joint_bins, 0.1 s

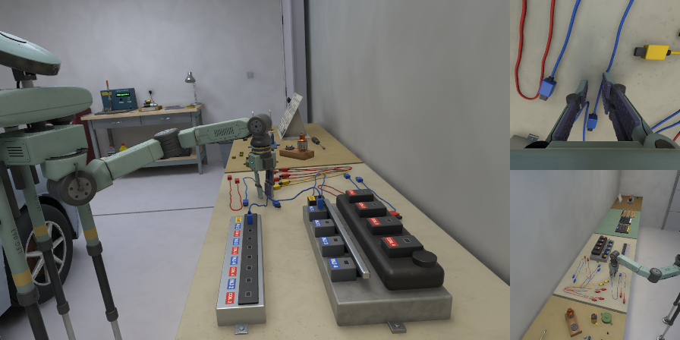R joints -68 99 84 72 83 99 -142, 750 315 23, 0 0 -100, 69 72 0, 24. Torso joints 590. Base. Camera 1066 -763 447, -29 91 -29, 96 28 -8

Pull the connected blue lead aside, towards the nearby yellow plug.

129 130 127 126 127 130 129 51 128 128 128 128
